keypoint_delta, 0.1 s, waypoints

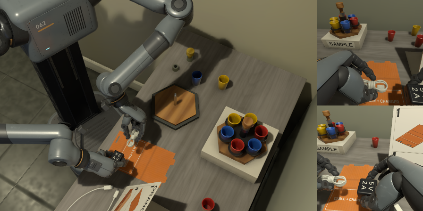R -171 1203 510, 31 80 51, 79 8 -60, 18, tips 17 23 123, 26 71 125, 6 45 64, -14 43 57. L -112 1198 594, -13 85 -51, -99 -11 6, 9, tips 13 -28 124, 25 -61 126, 6 -45 64, -14 -43 56. Camera 1307, -2 86 52, 100 2 0

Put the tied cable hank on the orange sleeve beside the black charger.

R520522507498501496478499516t502512497i499487497m500500500r500500499 L503524512499501505481499503t505482495i498519493m500500500r500501500
